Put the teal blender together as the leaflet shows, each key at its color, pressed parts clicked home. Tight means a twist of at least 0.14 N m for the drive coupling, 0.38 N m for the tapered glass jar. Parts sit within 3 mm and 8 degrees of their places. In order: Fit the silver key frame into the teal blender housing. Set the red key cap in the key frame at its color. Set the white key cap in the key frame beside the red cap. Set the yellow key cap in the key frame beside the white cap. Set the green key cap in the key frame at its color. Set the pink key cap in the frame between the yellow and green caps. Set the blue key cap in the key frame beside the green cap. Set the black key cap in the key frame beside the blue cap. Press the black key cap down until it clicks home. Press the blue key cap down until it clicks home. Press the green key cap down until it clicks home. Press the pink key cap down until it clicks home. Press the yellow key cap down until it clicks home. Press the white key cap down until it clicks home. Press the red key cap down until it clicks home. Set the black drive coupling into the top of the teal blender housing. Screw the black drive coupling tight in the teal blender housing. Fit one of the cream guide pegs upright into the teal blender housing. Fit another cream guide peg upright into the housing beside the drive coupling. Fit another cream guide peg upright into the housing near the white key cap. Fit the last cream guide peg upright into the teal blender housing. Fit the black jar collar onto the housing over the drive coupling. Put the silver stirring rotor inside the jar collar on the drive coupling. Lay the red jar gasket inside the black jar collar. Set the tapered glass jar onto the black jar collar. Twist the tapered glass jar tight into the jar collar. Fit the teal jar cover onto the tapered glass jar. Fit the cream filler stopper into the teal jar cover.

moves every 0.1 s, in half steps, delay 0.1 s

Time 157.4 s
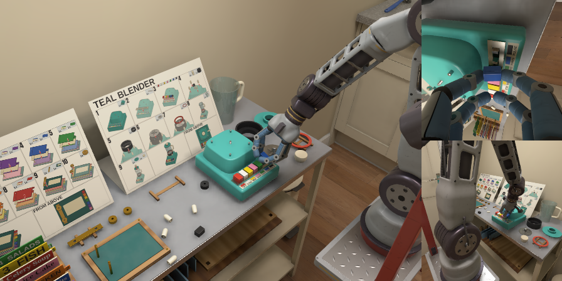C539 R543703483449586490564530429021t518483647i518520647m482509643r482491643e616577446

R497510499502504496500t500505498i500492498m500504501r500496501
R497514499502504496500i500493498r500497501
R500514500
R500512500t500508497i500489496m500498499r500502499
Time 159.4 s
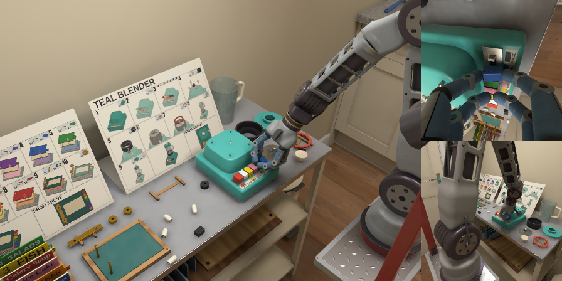C539 R542708483451587492563529428025t518481647i518522647m482509644r482491644e613578448

Rt500494499i500506499m500510501r500490501
Ri500505500m500512502r500488502
Ri500502500m500510502r500490502
R500498500m500507502r500493502
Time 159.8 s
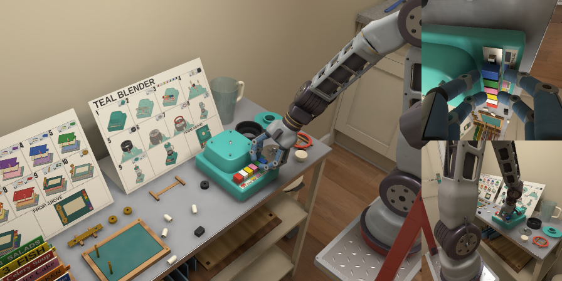C539 R542708483451587492563529428035t518475647i518527647m482519645r482481645e613578448

R501486494i500498500
R497474485502496499500t500501500
R477474460510480493500r500499500
R453482435516464489500r500499500
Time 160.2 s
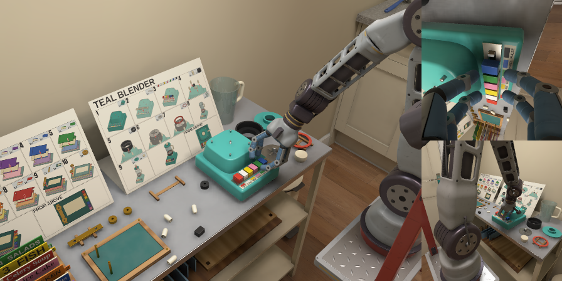C539 R542705481452587492565529430034t518475646i518525647m482524647r482476647e615577444

R439492423521450485500
R436498422524440481500
R434504422521430478500
R435508424518426477500
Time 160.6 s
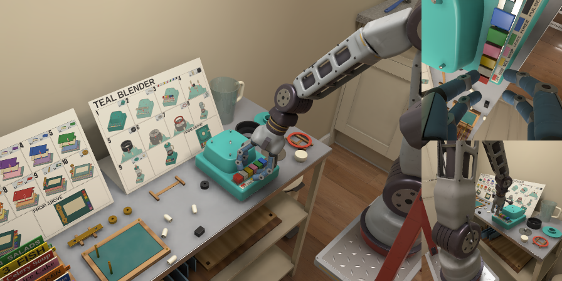C539 R530704464467594491590528466033t518476646i518525647m482524647r482475647e608578441

R436510425516424477500
R437510427511422478500
R435514428505422479500
R435516428501424480500
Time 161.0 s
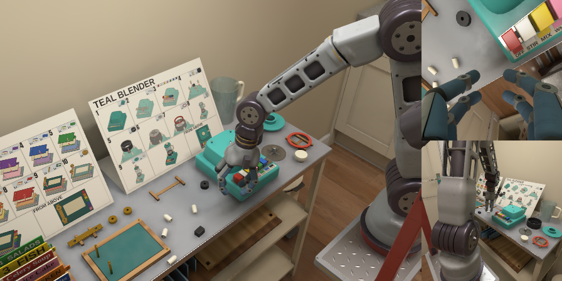C539 R517706448490599489596512524033t518476646i518525647m482524647r482475647e590583439

R437522427499428481500
R439526430496436483500
R449528440494452487500
R461528454494466492500
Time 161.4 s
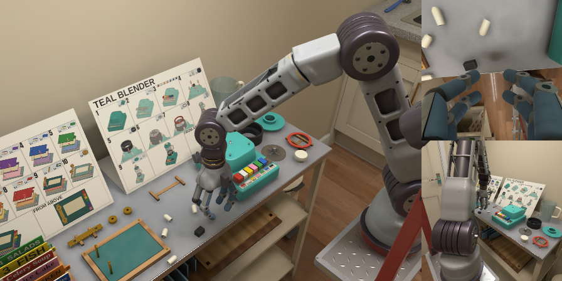C539 R504710433510599488573501568033t518476646i518525647m482524647r482475647e571593434

R476526473497478495500
R488520486498488497500
R497510495
hold
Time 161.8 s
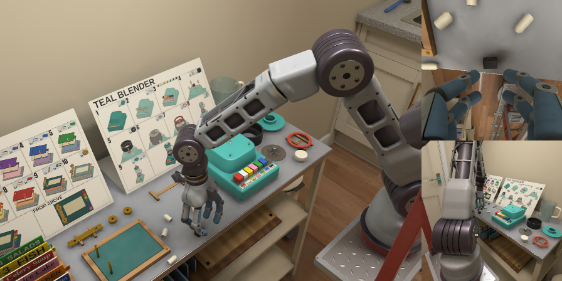C539 R500715428515598488563499578033t518476646i518525647m482524647r482475647e565597432

hold
hold
R500506500
R500514500
R500526500500502500500
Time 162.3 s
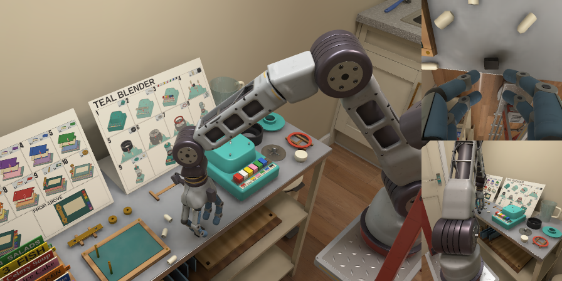C539 R500716427515598488563500578033t518476646i518525647m482524647r482475647e565598432

R500532500
R500532500500502500500
R500526500
R500518500
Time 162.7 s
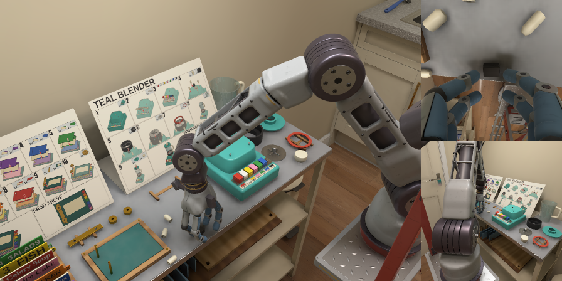C539 R500722427515598488564500577033t518476646i518525647m482524647r482475647e562600432

R500510500
hold
hold
R500500500
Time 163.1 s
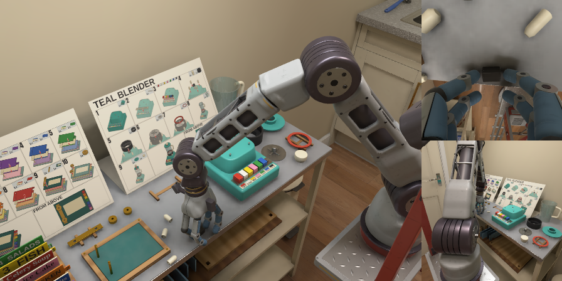C539 R500724427515598488564500577033t518476646i518525647m482524647r482475647e561601432

hold
Rt500501500i500498500m500498500r500502500
Rt500504500i500495500m500495500r500505500
Rt500504500i500495500m500495500
Rt500504500i500495500m500495500r500505500
Rt500504500i500495500m500496500r500504500
Rt500503499i500494498m500494498r500505498
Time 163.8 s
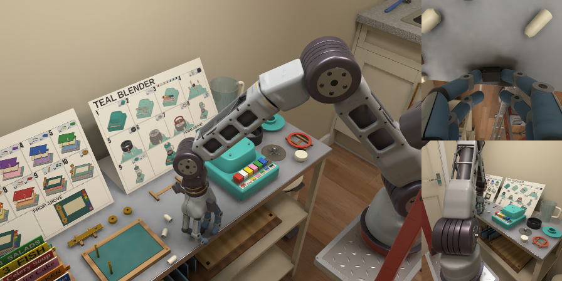C539 R500724427515598488564500577024t518480646i518520647m482519647r482480647e561601432

Rt500510496i500485494m500486494r500514494
Rt500516493i500476489m500478490r500522490
Rt500517493i500475489m500481491r500519491
Rt500518493i500474489m500486494r500513494
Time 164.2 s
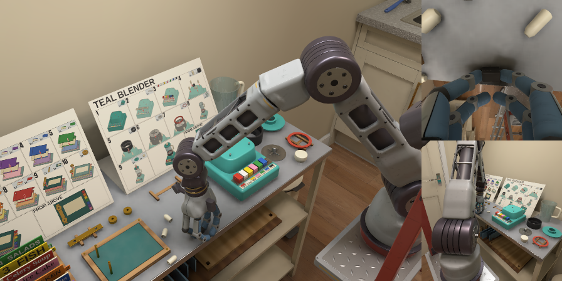C539 R500724427515598488564500577020t518481646i518518646m482506642r482493642e561601432

Rm500487494
Ri500475489m500488494r500512495
Rt500517494i500476490m500489495r500511495
R500498500t500515494i500478491m500491496r500509496
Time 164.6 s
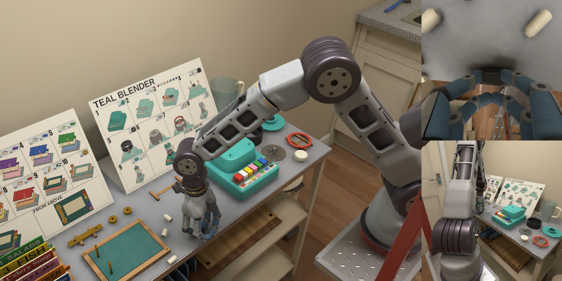C539 R500724427515598488564500577020t518482646i518518646m482505642r482494642e561601432

R500484500i500479492m500492497
R503464505500496500500t500513495i500481493m500494497r500507498
R516442520502486503500i500482493m500495497r500505498
R533430540505474507500t500511496i500483494m500496498r500504498
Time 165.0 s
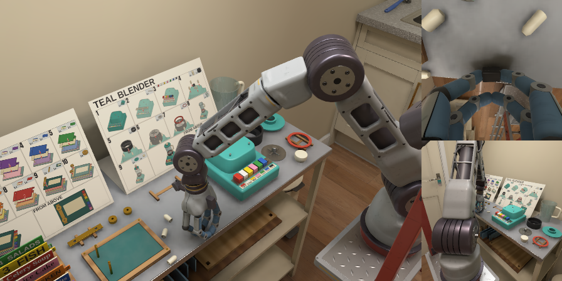C539 R500721428515598488563500578020t518482646i518518646m482505643r482494642e563599432

R550434558508462509500i500484494m500497498r500503498
R561448570510454508500t500510497i500485495m500497499r500503499
R565460576512450506500r500503499
R566468578515446507500
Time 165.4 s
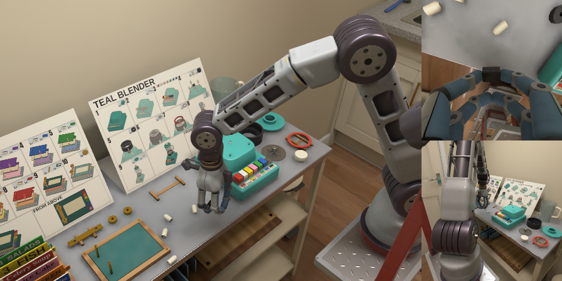C539 R511706442511599498537498593021t518481647i518518646m482506643r482493643e582587436

R566474578516442506500i500486495m500498499r500502499
R569478579517440503500t500509497i500487496m500499500r500501500
R569482579517442500500t500508497i500489496r500500501
R568486580519442499500m500501500r500499500
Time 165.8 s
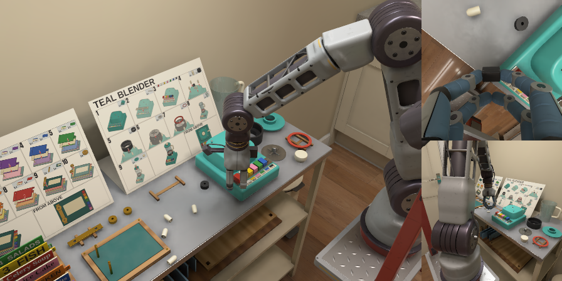C539 R526701459504599512495488599021t518481647i518518647m482507643r482493643e598580437

R569492581519444496500t500507497i500490497r500499500
R569494581518446495500i500491497m500501500r500499500
R569498581518452495500i500490496
R566504578517458493500t500510497i500486495m500496499r500504499
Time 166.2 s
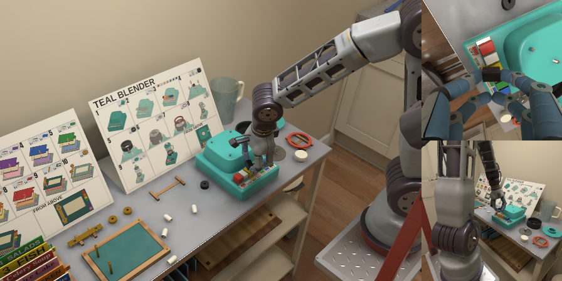C539 R540699477498597526456476587021t518481646i518519647m482508643r482492643e610577438

R556512566514468493500t500512496i500483494m500494498r500506498
R543518551511478495500i500482493m500493497r500507497
R527518532506486498500t500511496i500484494m500496498r500504498
R514516517504492499500t500510497i500486495m500498499r500502499
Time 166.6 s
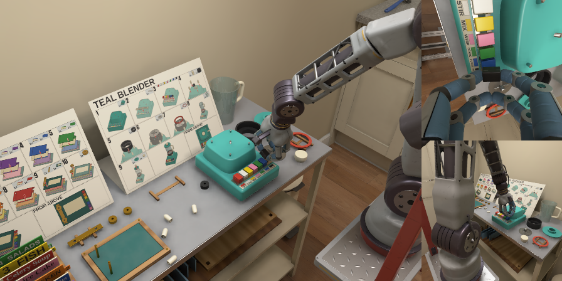C539 R550702489496594533438472573020t518482646i518518646m482506643r482493643e613577439

R505510507t500509497i500487496m500499500r500501500
Rt500508497i500488496m500499500
Ri500489496m500501500r500499500
Rt500507498i500490497m500501500
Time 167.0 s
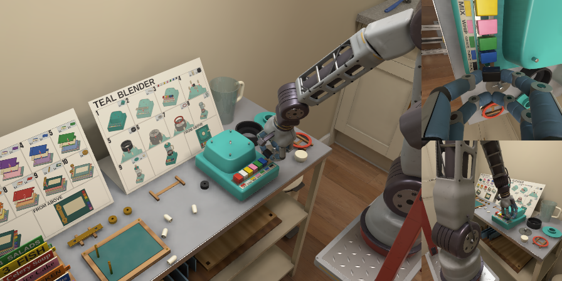C539 R552704492495594535436470571021t518481646i518519647m482507643r482492643e613577440

R500500500t500506498i500491497m500502500r500498500
R501504502t500507498i500490497m500501500r500499500
R504508502498502501500i500489497m500499500r500501500
R504510502497502502500t500509497i500487496m500497499r500503499
R503510501
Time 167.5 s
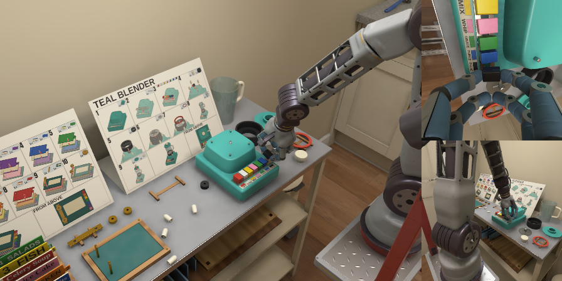C539 R553705492494594534437471572021t518481647i518519647m482507643r482492643e612577440

R501510502i500488496m500499500r500501500
R500510500t500508497i500489496m500501500r500499500
R500510500t500507497i500490496
R500510500i500491497m500501500r500499500
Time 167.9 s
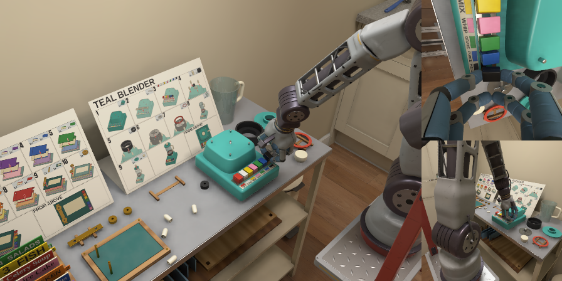C539 R553707492494594533437471572021t518481647i518519647m482507643r482492643e611577441

R500510500i500490497
R500508500t500510496i500486495m500496498r500504498
R500506500t500512495i500483493m500493497r500507497
R500506500i500482493m500493497r500507497
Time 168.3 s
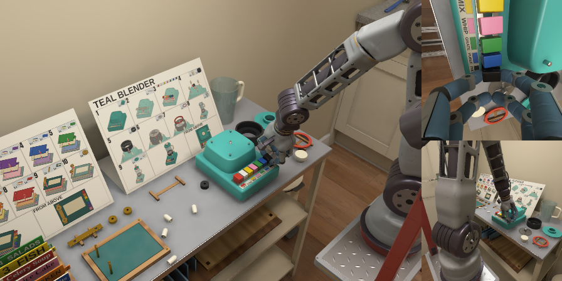C539 R553709492494594533437471572021t518482646i518519647m482506643r482493643e609578442

Rt500513495i500480492m500493497r500507497
Ri500481493
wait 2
Rt500506498i500490497m500497499r500503499
Rt500499500i500499500m500499500r500501500
Ri500501500m500501500r500499500
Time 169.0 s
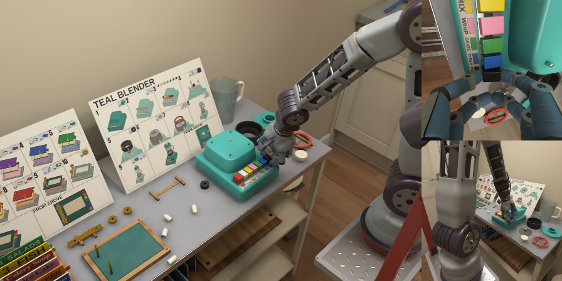C539 R553710492494594533437471572021t518482646i518519647m482506642r482493642e609578442

hold
Rt500500499i500501500m500501500r500499500
Rt500499500m500501500r500499500
Rt500495500i500504499m500505500r500495500
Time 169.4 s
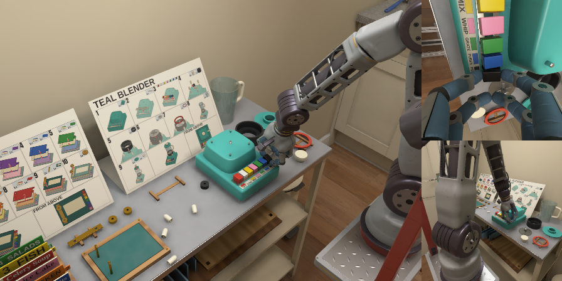C539 R553710492494594533437471572024t518480646i518521647m482507643r482492643e609578442

Rt500494500i500505499m500513502r500488502
Rt500496500i500504500m500514503r500487503
Ri500501500m500511503r500490503
R502494499t500501501m500506502r500494502
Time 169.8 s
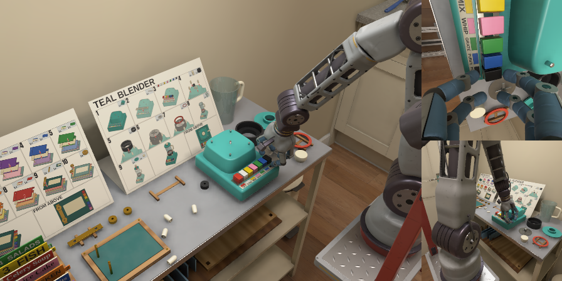C539 R553710492494594533437471572034t518474646i518525646m482518644r482482644e609578442

R504484495m500504501
R504476495
R503476498r500499500
R503484498r500499500
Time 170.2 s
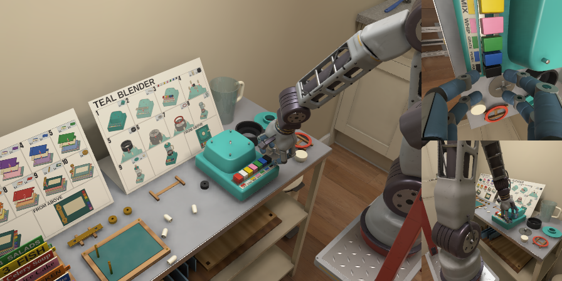C539 R554706491494594533437471572033t518475647i518525646m482524646r482477646e613577440

hold
hold
hold
R498500501498500497500t500504500i500497500m500497500r500503500
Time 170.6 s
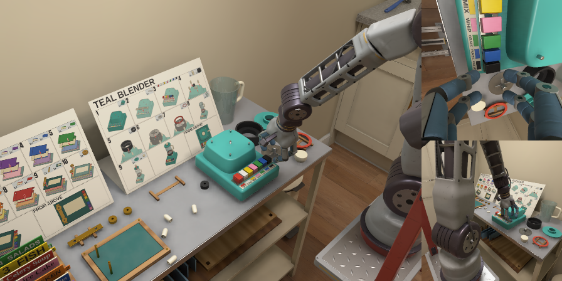C539 R554705491494594533437471572033t518475647i518525646m482524646r482476646e614577440

R497500502495498493500t500506500i500496500m500496500r500505500
R493498505494494487500i500496500m500495500
R492496506493490483500t500506500i500496500m500496500r500505500
R492498506494490480500t500506500i500496500m500496500r500505500
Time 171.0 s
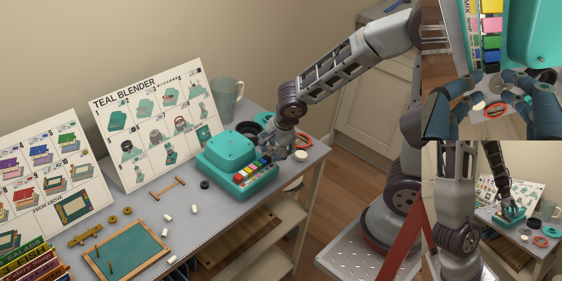C539 R553704492500595530433478571024t518481647i518521646m482520646r482480646e610577441

R493498507492490479500t500506500i500496500m500496500r500505500
R493498507492490479500t500506500i500496500m500496500r500505500
R492496506492490479500t500506500i500496500m500496500r500505500
R493498505493492483500t500506500i500496500m500495500r500505500
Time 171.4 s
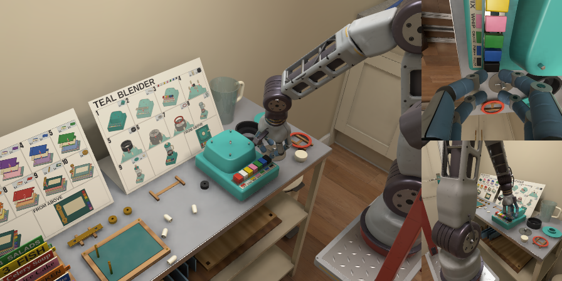C539 R552704493512596525425493566011t518489647i518517646m482516646r482486646e604579445

R495500503495494489500t500506500i500496500m500495500r500505500
R497506502i500496500m500495500r500505500
R498514501i500496500m500495500r500505500
R500520500i500496500m500495500r500505500
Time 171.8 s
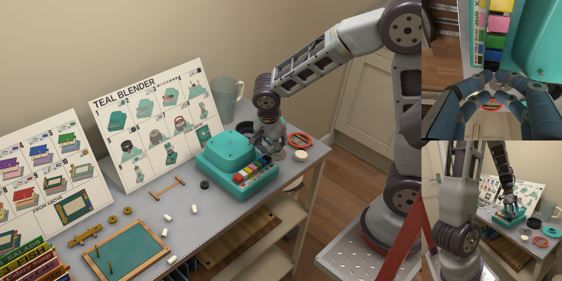C539 R551704493518596522423500563001t518495647i518512646m482511646r482491647e601580446

R502522499i500495500m500495500
Ri500495500
Ri500495500
R500502500501500497500i500495500
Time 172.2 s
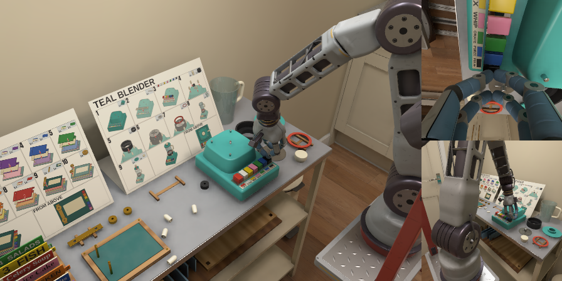C539 R551706493518596522423500563000t518496647i518510647m482507647r482494647e599581447

R499494498t500505498i500493498m500492497r500508497
R487494485t500510495i500487494m500485493r500515493
R473498475t500512493i500484491m500481490r500519490
R477510482t500513493i500482490m500480489r500520489
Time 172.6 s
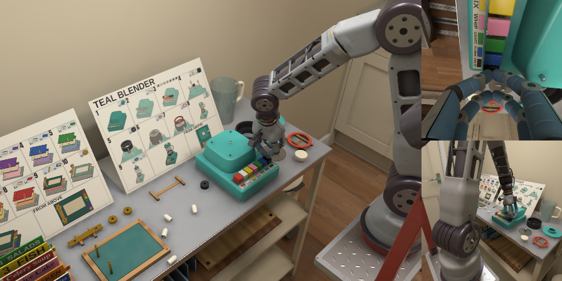C539 R550705492519596523423500563000t518496647i518508647m482506647r482495647e599581446

R493516493t500515492i500478488m500476487r500524487
R500512500t500517490i500475486m500473484r500527484
hold
R501500502
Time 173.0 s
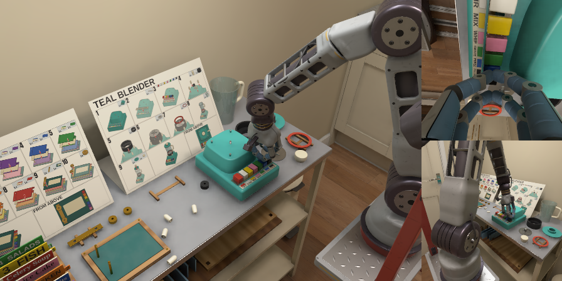C539 R547706490519596523423500563000t518497646i518507646m482505647r482495647e597582446

R499492498
R485492486
R473498475
R479508480
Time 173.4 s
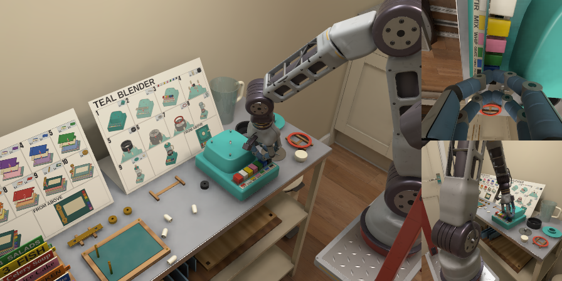C539 R545705488519596523423500563000t518497646i518507646m482505647r482495647e596582445

R494516495
R500514500
R500508500
R501500502
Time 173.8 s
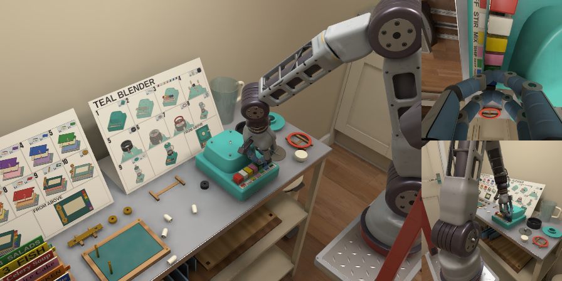C539 R543707486519596523423500563000t518497646i518507646m482505647r482495647e595582445

R497492499
R484490487
R473496475
R479510480
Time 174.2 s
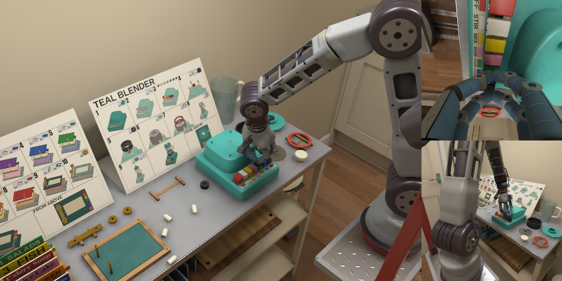C539 R541705484519596523422500563000t518497646i518507646m482505647r482495647e594582444

R493518493
R500514500
R501508502
R501500502
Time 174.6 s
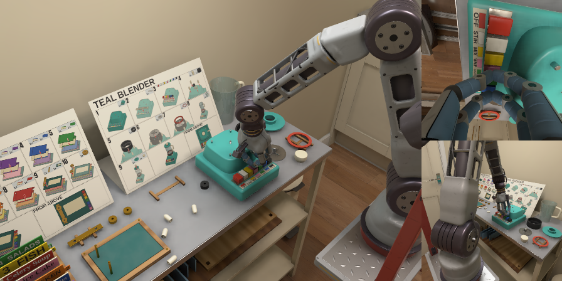C539 R539707482519596523422500563000t518497646i518507646m482505647r482495647e592583444

R499492498
R484490487
R471496476
R479510480
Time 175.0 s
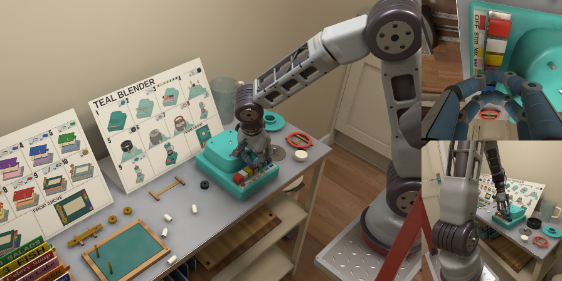C539 R537705480519596523423500563000t518497646i518507646m482505647r482495647e591583443

R493518493
R500514500
R501508502
R501500502
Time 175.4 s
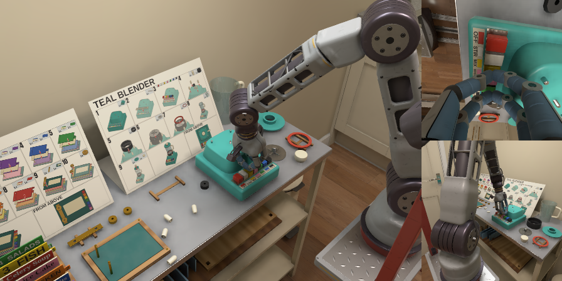C539 R535707479519596523423500563000t518497646i518507646m482505647r482495647e590584443

R499492498
R485490486
R473496475
R477510482
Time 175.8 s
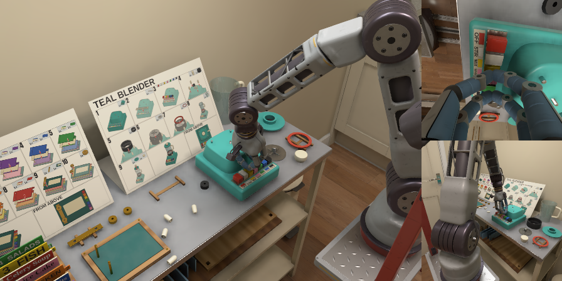C539 R533705477519596523422500563000t518497646i518507646m482505647r482495647e589584442

R493518493
R500514500
R500508500
R500500500
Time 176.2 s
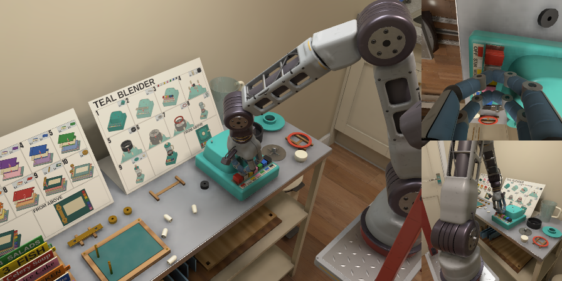C539 R531706475519596523423500563000t518497646i518507646m482505647r482495647e588585442

R499492498
R485490486
R473496475
R477510482
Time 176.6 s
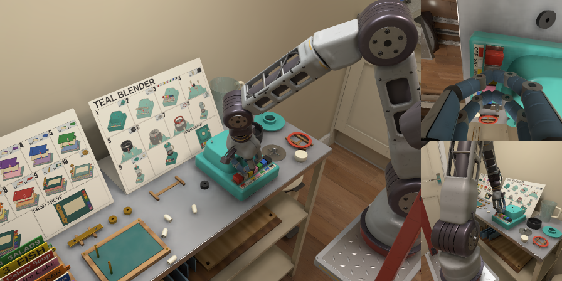C539 R529705473519596523423500563000t518497646i518507646m482505647r482495647e586585441

R492518496
R500514500
R501508502
R501500502
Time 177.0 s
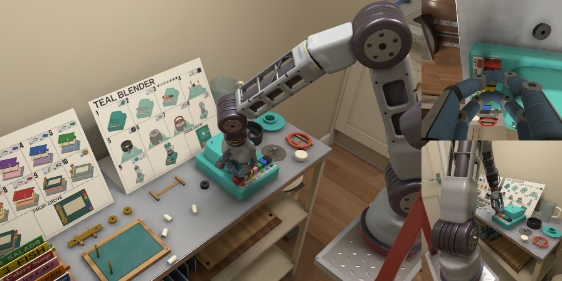C539 R527706472519596523422500563000t518497646i518507646m482505647r482495647e585586441

R501492502
R500490500
R500494500
hold
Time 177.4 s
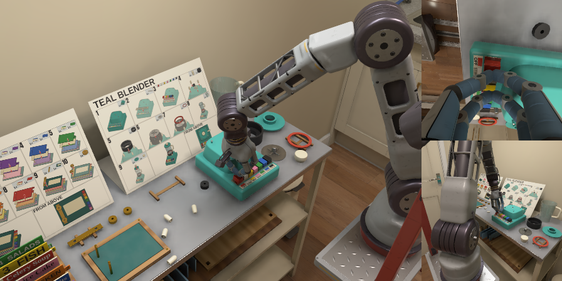C539 R527705472519596523423500563000t518497646i518507646m482505647r482495647e586585441

hold
R498484501500498500500t500513492i500479488m500477486r500523486
R494466502497490499500t500499498i500494496m500494495r500506495
R475460503489462495500t500482500i500513500m500514499r500485499
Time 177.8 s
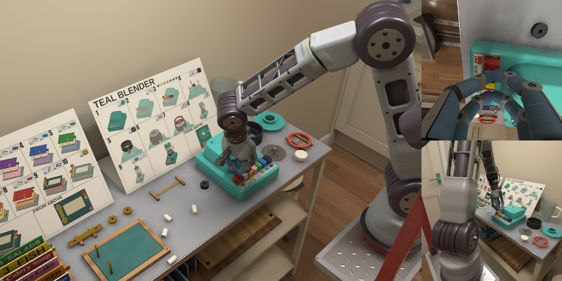C539 R527703472519596523422501562000t518496646i518507646m482505646r482495647e587585441

R453466503483432490500t500478501i500520501m500521500r500478500
R445476504479416488500
R446484503478410489500
R449492504479408490500r500496500
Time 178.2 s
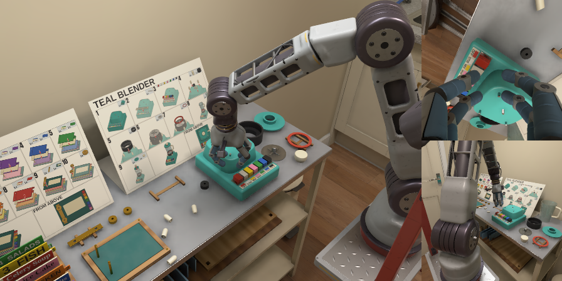C539 R516696472514597518401513507035t518474646i518525646m482525646r482474646e585586442

R452498504479406490500i500501500m500501500
R455506505480406492500
R456512504482406495500
R461518503483406497500r500501500
